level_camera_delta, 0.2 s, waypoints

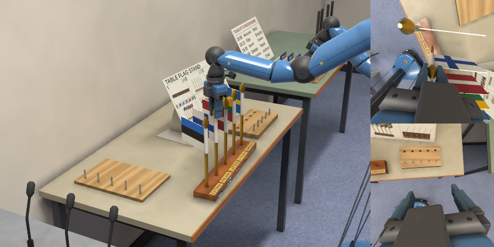R 553 772 2418, -33 90 28, 37 -15 92, 94. L 111 806 1933, 2 100 -2, -51 3 86, 24. Base. Camera 1865, 0 40 92, 100 1 0

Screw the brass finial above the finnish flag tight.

R500500500 L500500500501556499476
